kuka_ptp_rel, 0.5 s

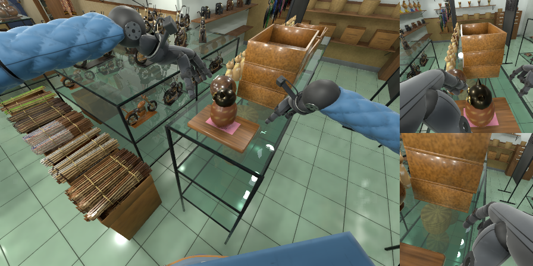R joints 44 65 -43 119 37 -83 105, 515 -366 1177, 31 29 -91, 61 -79 -5, 49, tips 17 2 124, 28 91 125, 6 44 75, -13 40 67. L joints 99 18 -89 80 100 -47 43, 534 -86 1319, -27 -46 -85, -87 50 0, 96, tips 17 13 122, 29 -105 124, 6 -108 125, -18 -107 121. Torso joints 557. Camera 100 -15 1563, 69 -11 -72, -16 -99 0

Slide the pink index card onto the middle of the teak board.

R: GRIP(48.5)
L: PTP_REL {A1 -0.14, A2 -0.25, A3 0.21, A4 -0.74, A5 0.28, A6 -0.23, A7 -0.65}
